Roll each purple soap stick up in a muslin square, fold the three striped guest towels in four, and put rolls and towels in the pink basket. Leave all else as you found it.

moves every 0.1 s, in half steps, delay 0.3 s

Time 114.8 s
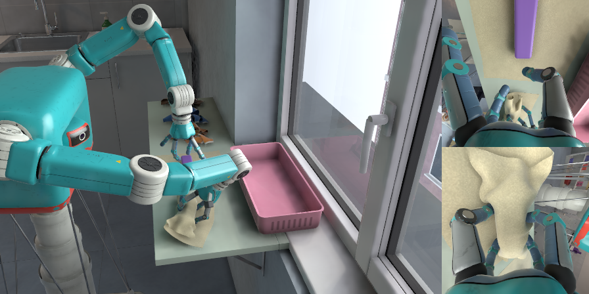C528 R473684497431572503452451573061t500452622i527500621m500527621r454500623e454629451 L467667551500600500558500581035t500524623i596500609m500476623r408500612e436565594

Rt500508501
Rt500510500
Rt500512499
Rt500513498
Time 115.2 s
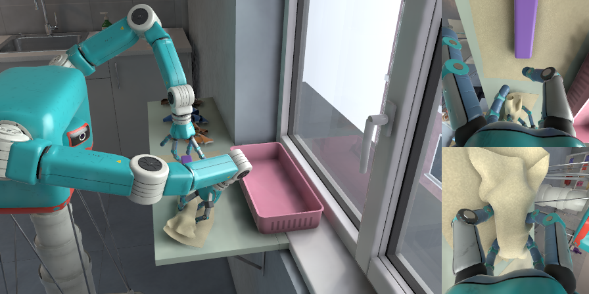C528 R473684496431572503452451573060t500454623i527500621m500527621r454500623e454629451 L467667551500600500558500581035t500524623i596500609m500476623r408500612e436565594

hold
hold
Rt500502499r507500500
Rt500503499r508500499
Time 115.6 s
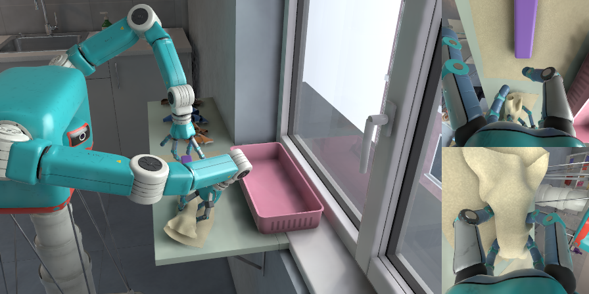C528 R473684496431572503452452573059t500455623i527500621m500527621r454500623e454629451 L467667551500600500558500581035t500524623i596500609m500476623r408500612e436565594

Rt500504499
Rt500506500
Rt500508500
Rt500509501
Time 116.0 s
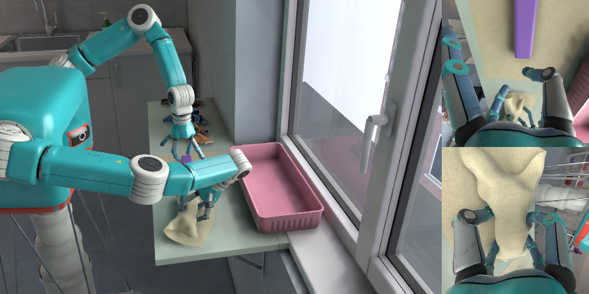C528 R473684496431572503452451573059t500455622i528500621m500527621r454500623e454629451 L467667551500600500558500581035t500524623i596500609m500476623r408500612e436565594

hold
hold
Rt500502499r506500500
R496506498502500501500
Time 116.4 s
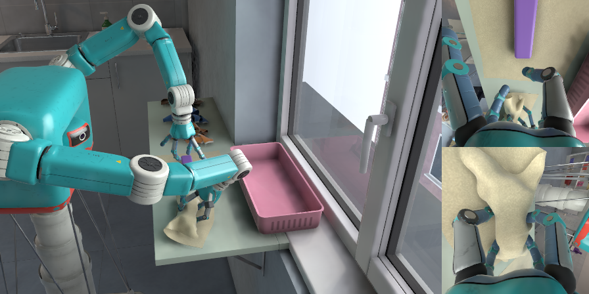C528 R473684496431572503452452573059t500455623i528500621m500527621r454500622e454629451 L468667551500600500558500581035t500524623i596500609m500476623r408500612e436565594

Rt500503498
Rt500505499
Rt500507499
Rt500508500
